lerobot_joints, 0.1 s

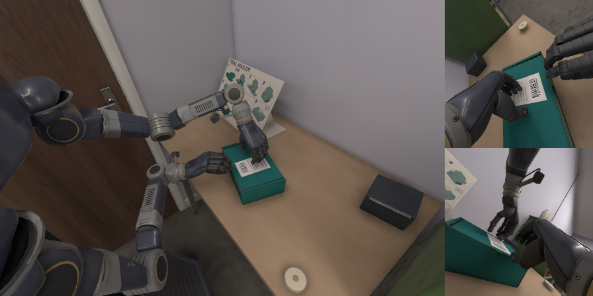R joints -54 24 -16 66 91 92 -90, 476 76 109, 78 -34 -52, 48 -19 85, 29, tips 15 25 124, 21 69 125, 4 69 125, -13 69 122, -27 71 110. L joints 14 60 -42 58 62 -91 -57, 581 86 101, -1 14 -99, -13 98 14, 40, tips 15 -19 124, 21 -75 126, 4 -75 125, -13 -75 122, -27 -77 109. Torso joints 548. Base. Camera 303 -400 649, 26 70 -66, 89 -44 -12
{"right_j1.pos": -54.3, "right_j2.pos": 24.0, "right_j3.pos": -16.4, "right_j4.pos": 66.0, "right_j5.pos": 90.7, "right_j6.pos": 92.2, "right_j7.pos": -89.7, "right_grip.pos": 30, "right_thumb_x.pos": 15.0, "right_thumb_y.pos": 24.7, "right_thumb_z.pos": 124.0, "right_index_x.pos": 21.2, "right_index_y.pos": 69.1, "right_index_z.pos": 125.3, "right_middle_x.pos": 4.0, "right_middle_y.pos": 68.7, "right_middle_z.pos": 125.0, "right_ring_x.pos": -12.7, "right_ring_y.pos": 69.2, "right_ring_z.pos": 121.7, "right_little_x.pos": -27.3, "right_little_y.pos": 71.2, "right_little_z.pos": 109.8, "left_j1.pos": 14.3, "left_j2.pos": 60.0, "left_j3.pos": -41.7, "left_j4.pos": 57.8, "left_j5.pos": 61.9, "left_j6.pos": -90.8, "left_j7.pos": -57.4, "left_grip.pos": 42, "left_thumb_x.pos": 15.0, "left_thumb_y.pos": -19.3, "left_thumb_z.pos": 124.3, "left_index_x.pos": 20.7, "left_index_y.pos": -74.9, "left_index_z.pos": 125.8, "left_middle_x.pos": 4.1, "left_middle_y.pos": -74.5, "left_middle_z.pos": 125.2, "left_ring_x.pos": -12.8, "left_ring_y.pos": -75.5, "left_ring_z.pos": 122.0, "left_little_x.pos": -27.3, "left_little_y.pos": -76.9, "left_little_z.pos": 109.2, "t1.pos": 547.7, "forward.pos": 0.0, "left.pos": 0.0, "turn_left.pos": 0.0}

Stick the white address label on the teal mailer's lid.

{"right_j1.pos": -52.2, "right_j2.pos": 14.8, "right_j3.pos": -16.6, "right_j4.pos": 82.0, "right_j5.pos": 92.9, "right_j6.pos": 85.4, "right_j7.pos": -97.1, "right_grip.pos": 61, "right_thumb_x.pos": 15.0, "right_thumb_y.pos": 9.8, "right_thumb_z.pos": 123.9, "right_index_x.pos": 21.2, "right_index_y.pos": 84.7, "right_index_z.pos": 125.2, "right_middle_x.pos": 4.0, "right_middle_y.pos": 83.7, "right_middle_z.pos": 125.0, "right_ring_x.pos": -12.7, "right_ring_y.pos": 81.6, "right_ring_z.pos": 121.7, "right_little_x.pos": -27.3, "right_little_y.pos": 84.2, "right_little_z.pos": 109.8, "left_j1.pos": 16.2, "left_j2.pos": 56.8, "left_j3.pos": -42.6, "left_j4.pos": 61.8, "left_j5.pos": 61.1, "left_j6.pos": -90.8, "left_j7.pos": -56.6, "left_grip.pos": 42, "left_thumb_x.pos": 15.1, "left_thumb_y.pos": -19.0, "left_thumb_z.pos": 124.0, "left_index_x.pos": 20.7, "left_index_y.pos": -74.7, "left_index_z.pos": 125.8, "left_middle_x.pos": 4.1, "left_middle_y.pos": -74.6, "left_middle_z.pos": 125.2, "left_ring_x.pos": -12.8, "left_ring_y.pos": -75.3, "left_ring_z.pos": 122.0, "left_little_x.pos": -27.5, "left_little_y.pos": -77.3, "left_little_z.pos": 109.1, "t1.pos": 547.1, "forward.pos": 0.2, "left.pos": 0.0, "turn_left.pos": 0.0}
